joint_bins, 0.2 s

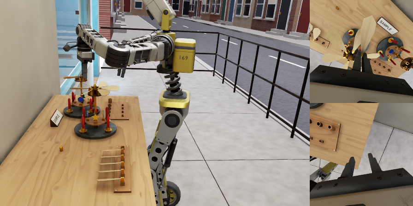R joints 86 80 -99 126 -99 68 4, 359 -289 152, 15 14 -98, 69 -73 0, 40. L joints 89 67 -75 114 -86 104 80, 393 300 281, 2 2 -100, 55 -84 -1, 5. Torso joints 464. Base. Camera -89 1555 610, 10 -94 -33, -99 -13 5

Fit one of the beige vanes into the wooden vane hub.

128 128 128 128 128 128 128 93 130 90 124 107 121 128 152 0 128 128 128 128
